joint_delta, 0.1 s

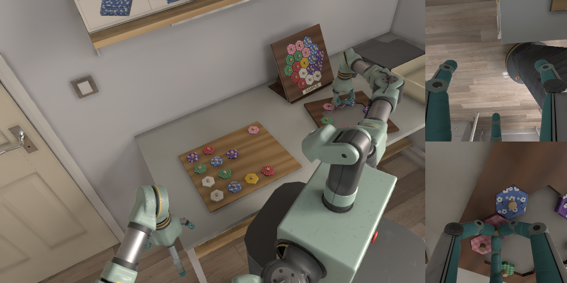R joints 77 91 -84 55 -117 102 -27, 272 -771 822, 0 0 -100, -76 66 0, 8, tips 0 -12 132, 10 6 132, -10 6 132. L joints 96 56 -75 127 -122 131 -64, 375 252 959, 0 0 -100, 0 -100 0, 142, tips 0 82 147, 71 -41 147, -71 -41 147. Torso joints 264. Base. Camera -57 435 1781, 51 -50 -70, -78 -61 -14

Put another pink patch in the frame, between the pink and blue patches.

R494494496491511488500492t500507496i491496494m509494493 B500500500
